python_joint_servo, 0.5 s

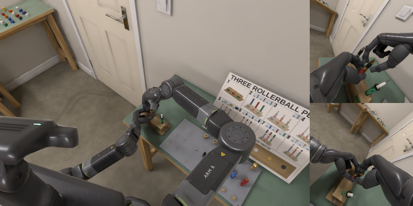R joints 95 32 -97 86 105 -49 -23, 538 -48 102, 0 0 -100, 32 95 0, 18, tips 15 30 125, 24 64 126, 7 63 125, -10 40 66, -21 39 60. L joints 20 1 -47 101 -45 -60 133, 536 -48 59, 73 -61 -32, -64 -77 0, 9, tips 15 -35 125, 24 -59 125, 6 -60 125, -10 -43 56, -22 -42 51. Torso joints 244. Base. Camera 17 -259 868, 57 21 -79, 29 -96 -5
right.servo_j([1.665, 0.557, -1.687, 1.493, 1.830, -0.856, -0.408])
right.gripper.move(0.018)
right.move_thumb(0.015, 0.030, 0.125)
right.move_index(0.024, 0.064, 0.126)
right.move_middle(0.007, 0.063, 0.125)
right.move_ring(-0.010, 0.040, 0.066)
right.move_little(-0.021, 0.039, 0.060)
left.servo_j([0.349, 0.014, -0.813, 1.771, -0.786, -1.039, 2.321])
left.gripper.move(0.009)
left.move_thumb(0.015, -0.035, 0.125)
left.move_index(0.024, -0.059, 0.125)
left.move_middle(0.006, -0.060, 0.125)
left.move_ring(-0.010, -0.043, 0.056)
left.move_little(-0.022, -0.042, 0.051)
torso.move(0.244)
base.move(0.000, 0.000, 0.000)

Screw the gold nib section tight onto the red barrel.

right.servo_j([1.546, 0.207, -1.441, 0.820, 2.061, -1.648, -1.657])
right.move_thumb(0.015, 0.029, 0.125)
left.servo_j([0.348, 0.015, -0.814, 1.773, -0.787, -1.039, 2.322])
left.gripper.move(0.000)
left.move_thumb(0.016, -0.047, 0.121)
left.move_index(0.023, -0.053, 0.123)
left.move_middle(0.006, -0.053, 0.123)
left.move_ring(-0.011, -0.043, 0.056)
